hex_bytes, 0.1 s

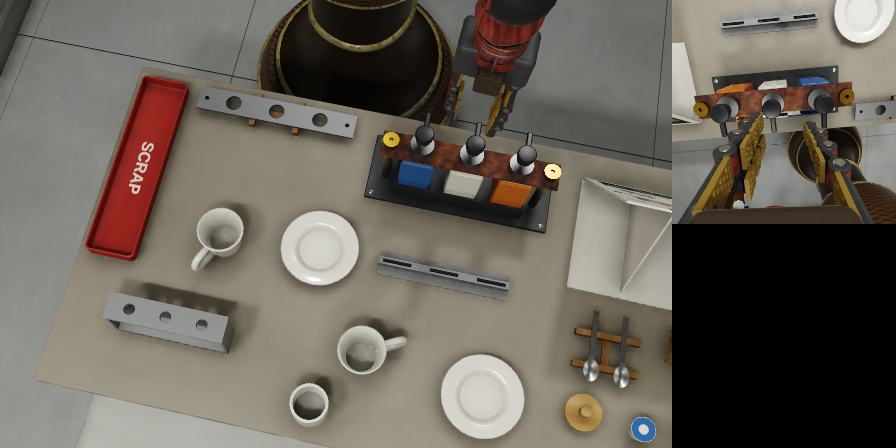R 193 970 520, 0 100 1, -97 0 26, 44. Camera 1221, 0 94 34, 100 0 0

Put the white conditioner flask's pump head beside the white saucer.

81F7CF8557F080E7DCAC0
